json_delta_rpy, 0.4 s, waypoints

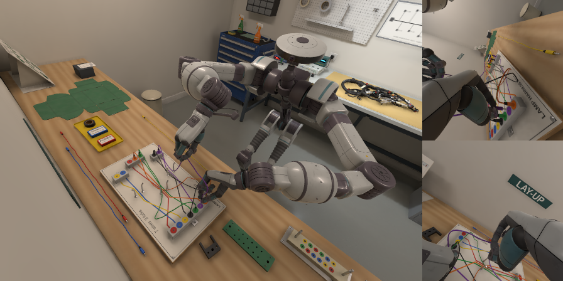R 886 3 258, 14 0 -99, 99 0 14, 0, tips 25 56 133, 28 72 135, 9 56 79. L 884 105 103, 61 -12 -79, -1 99 -15, 0, tips 21 -47 152, 25 -68 154, 9 -55 79. Base. Camera 1207 352 777, -59 -45 -67, -68 72 11

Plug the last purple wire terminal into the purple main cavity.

{"right": {"position": {"x": -0.2, "y": 0.3, "z": 0.6}, "thumb": {"thumb_x": 3.4, "thumb_y": 19.6, "thumb_z": -14.1}, "index": {"index_x": 3.1, "index_y": -19.2, "index_z": -12.0}, "middle": {"middle_x": 0.0, "middle_y": 0.0, "middle_z": -0.1}}, "left": {"position": {"x": -1.8, "y": 4.9, "z": -4.0}, "rotation": {"roll": -0.1, "pitch": 0.0, "yaw": -0.1}, "thumb": {"thumb_x": 1.3, "thumb_y": -10.5, "thumb_z": -3.7}, "index": {"index_x": 1.6, "index_y": 9.7, "index_z": -3.4}, "middle": {"middle_x": -0.1, "middle_y": 0.0, "middle_z": 0.5}}}
